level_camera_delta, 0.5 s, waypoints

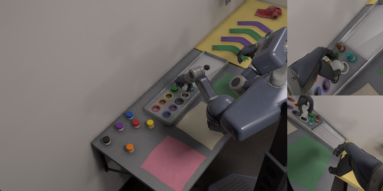R 470 1227 1377, 0 100 0, -79 0 62, 46, tips 15 16 124, 24 77 125, 7 77 125, -10 40 66, -22 39 59. L 107 1318 1295, 0 100 0, 58 0 -81, 31, tips 15 -23 124, 24 -69 125, 7 -70 125, -10 -43 56, -22 -42 51. Base. Camera 2207, -8 72 69, 99 11 0

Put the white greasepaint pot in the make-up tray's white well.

R500500500500500500501t500499500i500500500r500500500l500500499 L501517501500500500485t501486497i499508498m500507498r500500500l500500500 B500500500
